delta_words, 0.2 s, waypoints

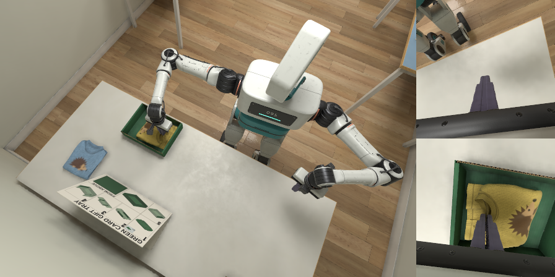R -224 1148 484, -3 100 2, -88 -4 46, 3. L 425 1014 156, 0 100 0, 73 0 -68, 0. Base. Camera 1196, 2 93 36, 100 -3 0

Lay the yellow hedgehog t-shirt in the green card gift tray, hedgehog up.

R right 8 near 4 tipaway 0 open 1 L right 0 open 1 B500500500
